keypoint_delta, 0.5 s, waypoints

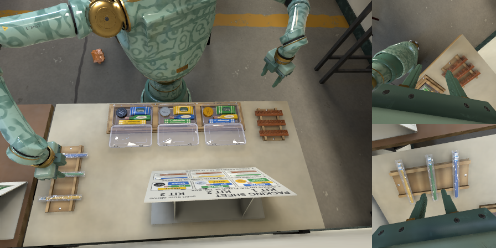R -390 806 214, 1 100 0, -13 0 99, 36. L 402 750 603, 0 100 -1, 54 0 -84, 60. Base. Camera 883, 5 89 45, 100 -6 0

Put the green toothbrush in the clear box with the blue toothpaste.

R487507493494501499502501500 L500500500 B500500500
